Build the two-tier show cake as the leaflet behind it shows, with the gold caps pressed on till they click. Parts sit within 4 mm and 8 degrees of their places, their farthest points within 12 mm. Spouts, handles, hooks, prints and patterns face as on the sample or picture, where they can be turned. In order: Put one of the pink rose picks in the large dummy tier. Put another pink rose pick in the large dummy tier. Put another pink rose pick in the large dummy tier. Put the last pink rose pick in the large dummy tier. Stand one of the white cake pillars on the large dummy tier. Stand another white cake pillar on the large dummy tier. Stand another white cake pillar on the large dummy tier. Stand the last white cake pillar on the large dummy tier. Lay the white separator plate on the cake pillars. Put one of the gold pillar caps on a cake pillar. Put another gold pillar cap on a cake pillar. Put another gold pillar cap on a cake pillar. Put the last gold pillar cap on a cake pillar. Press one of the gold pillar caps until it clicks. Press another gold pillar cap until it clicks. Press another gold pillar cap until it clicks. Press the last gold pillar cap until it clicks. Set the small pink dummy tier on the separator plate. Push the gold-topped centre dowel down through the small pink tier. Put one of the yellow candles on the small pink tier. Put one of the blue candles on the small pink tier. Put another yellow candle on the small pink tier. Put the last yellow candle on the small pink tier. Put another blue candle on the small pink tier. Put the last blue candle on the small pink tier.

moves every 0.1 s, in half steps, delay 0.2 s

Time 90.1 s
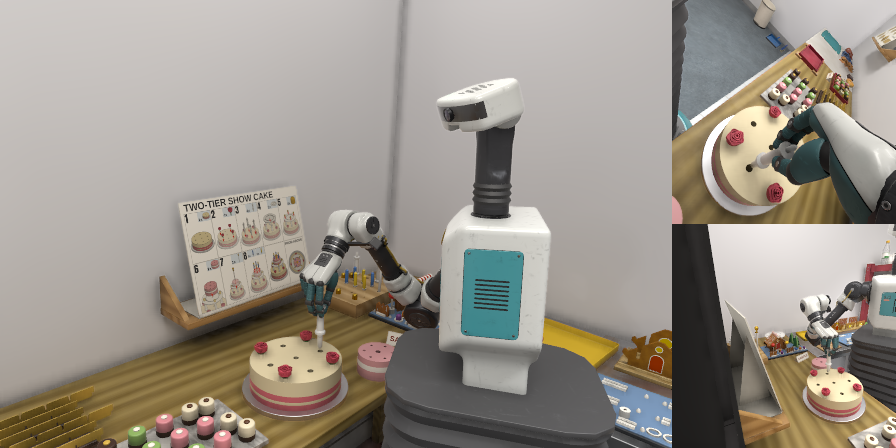C514 R496625531496600494446493416007t515535624i523557625m506558626r490543556l478542551e565633559

R504512495503500501500
R502520496
R499526494
R496534493
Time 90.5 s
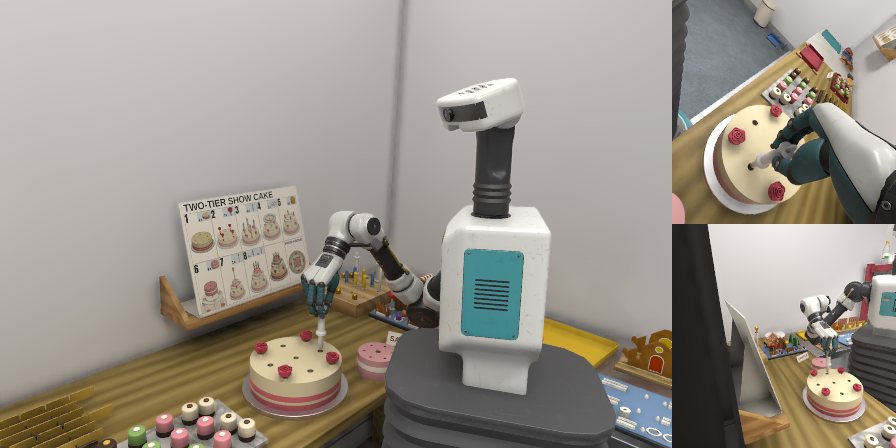C514 R497626531496600495446494416007t515535624i523557625m506558626r490543556l478542551e567632560

R498540492
R498544492
R499550494
R497548495
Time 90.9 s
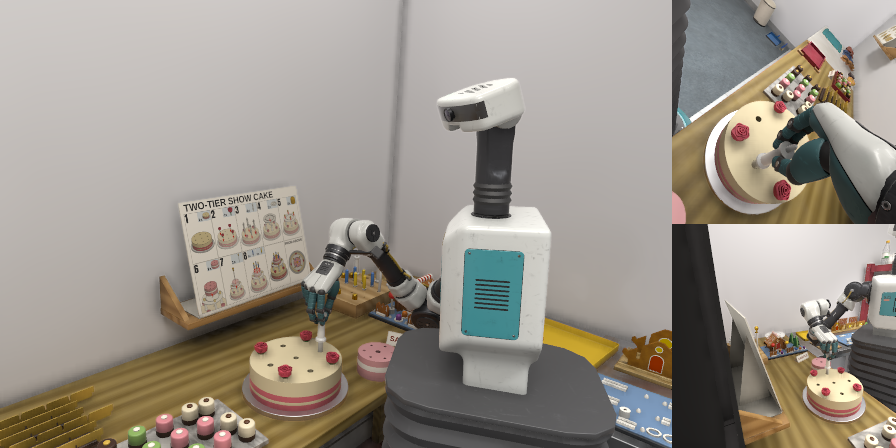C514 R497632531495600495446493416007t514535624i523557625m506558625r490543556l478542551e570636557

R500540496
R499528494
hold
hold
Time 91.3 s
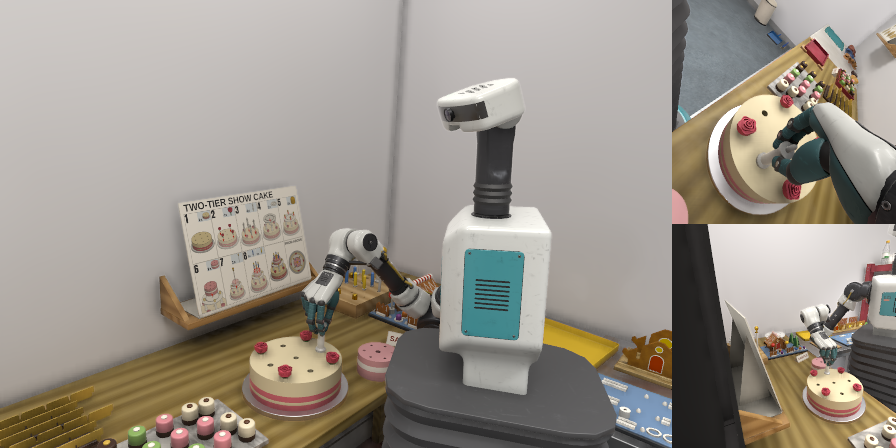C514 R497638531495600495446493416007t514535624i523557625m506558625r490543556l478542551e573638554

R499508494t501516495i499491497m500491496
R498504492t500505499i500497499m500497499
R498502492t500499500i500501500m500501500
Rt500497500i499504500m500503500
